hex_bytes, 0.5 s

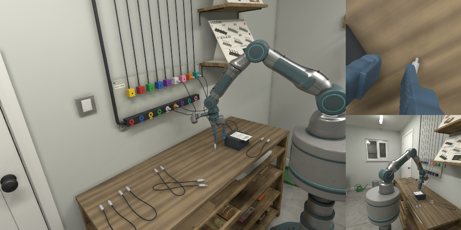R 228 641 1218, 12 99 -5, -99 12 10, 30. Base. Camera 716, -3 35 94, 100 9 0

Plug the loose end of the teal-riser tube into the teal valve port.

6CF92987B7A79CC9BAAA5800800800
